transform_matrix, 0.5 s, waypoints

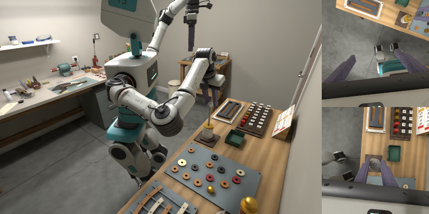R 456 -94 220, 19 32 -93, 86 -51 0, 33. L 337 160 439, 0 0 -100, 0 -100 0, 128. Base. Camera 389 -832 604, -22 85 -49, 97 22 -5
right matrix: 0.470 0.862 0.190 0.456 0.801 -0.507 0.318 -0.094 0.371 0.003 -0.929 0.220; gripper: 0.033
left matrix: 1.000 0.002 0.001 0.337 0.002 -1.000 -0.002 0.160 0.001 0.002 -1.000 0.439; gripper: 0.128
base: 0.000 0.000 0.000

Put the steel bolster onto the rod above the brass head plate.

right matrix: 0.471 0.862 0.190 0.456 0.801 -0.508 0.319 -0.094 0.371 0.002 -0.929 0.166; gripper: 0.023
